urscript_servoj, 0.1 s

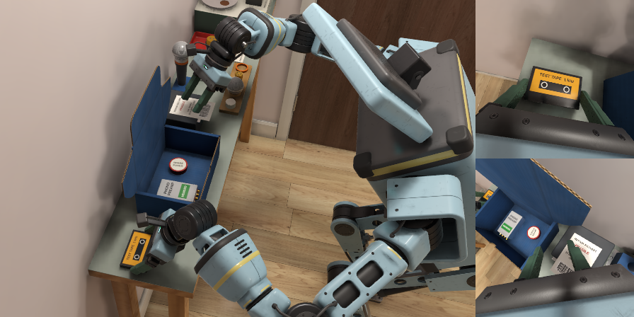R joints 126 23 -65 85 -103 80 14, 665 -43 141, 40 41 -82, 71 -71 -1, 48. L joints 104 53 -57 96 -125 75 38, 684 346 16, 59 0 -81, 0 -100 0, 99. Torso joints 216. Base. Camera 426 944 1093, 7 -65 -76, -98 -19 7
servoj([2.1985, 0.4022, -1.1376, 1.4781, -1.8009, 1.3945, 0.2513]) # right
rq_move(144) # right
servoj([1.8156, 0.9321, -1.0032, 1.6814, -2.1815, 1.3030, 0.6588]) # left
rq_move(25) # left
set_torso([0.216])
set_base([0.000, 0.000, 0.0000])

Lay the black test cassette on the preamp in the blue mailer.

servoj([2.1828, 0.4125, -1.0955, 1.3277, -1.6911, 1.3700, -0.0980]) # right
servoj([1.8150, 0.9316, -1.0039, 1.6802, -2.1828, 1.3022, 0.6588]) # left
rq_move(31) # left
set_base([0.000, 0.000, 0.0001])
